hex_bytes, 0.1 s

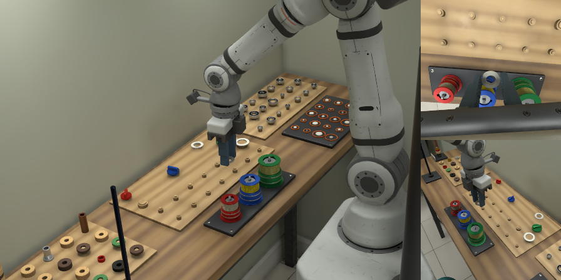R -18 888 1451, 0 100 1, 44 -1 90, 29. Camera 994, -3 50 87, 100 7 0

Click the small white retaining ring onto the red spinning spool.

7906FF7FE800800800C47
